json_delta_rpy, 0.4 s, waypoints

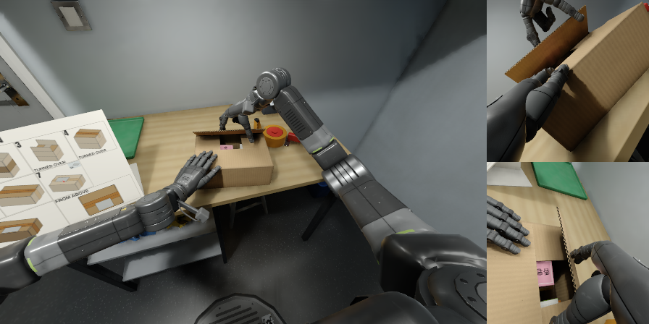R 590 -160 155, 0 0 -100, 73 68 0, 96, tips 15 -12 123, 20 110 123, 6 107 125, -10 40 66, -22 39 60. L 494 -21 45, 38 -27 -88, -72 51 -47, 30, tips 57 -103 74, 27 -144 96, 4 -153 102, -17 -145 97, -40 -123 85. Base. Head -17 43. Camera 97 -24 549, 66 -22 -72, -30 -95 2

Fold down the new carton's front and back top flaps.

{"right": {"position": {"x": -18.1, "y": 4.1, "z": -23.2}, "rotation": {"roll": -0.2, "pitch": 0.5, "yaw": 1.0}, "thumb": {"thumb_x": 0.0, "thumb_y": -0.2, "thumb_z": 0.2}, "index": {"index_x": 6.4, "index_y": -12.2, "index_z": 4.5}, "middle": {"middle_x": 0.2, "middle_y": 0.0, "middle_z": 0.8}, "ring": {"ring_x": -0.1, "ring_y": 0.0, "ring_z": -0.1}, "little": {"little_x": 0.2, "little_y": 0.1, "little_z": 0.1}}, "left": {"position": {"x": -2.5, "y": -0.5, "z": -6.7}, "rotation": {"roll": 1.3, "pitch": 1.6, "yaw": -0.5}, "grip": 0.27, "thumb": {"thumb_x": -3.4, "thumb_y": -1.4, "thumb_z": 1.3}, "index": {"index_x": -0.1, "index_y": 2.1, "index_z": 2.4}, "middle": {"middle_x": 2.0, "middle_y": 4.2, "middle_z": 4.6}, "ring": {"ring_x": 1.1, "ring_y": 3.1, "ring_z": 2.8}, "little": {"little_x": 0.1, "little_y": 0.0, "little_z": 0.1}}, "base": {"forward": 0.0, "left": 0.3, "turn_left": 0.0}, "head": {"pan": 0.1, "tilt": 0.0}}
